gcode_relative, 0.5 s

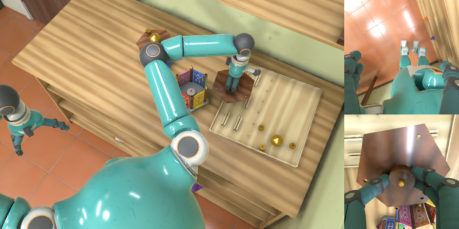R 280 -559 175, 0 -1 -100, -59 81 -1, 35, tips 0 -28 145, 12 23 146, -12 25 147. L 300 146 377, 0 0 -100, 0 -100 0, 126, tips 0 75 145, 12 -74 147, -12 -74 147. Base. Camera -225 -51 1257, 41 -19 -89, -47 -88 -3

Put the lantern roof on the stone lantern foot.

T1 G91 G1 X77.6 Y86.8 Z14.2 A0.1 B0.0 C13.8 S19.9
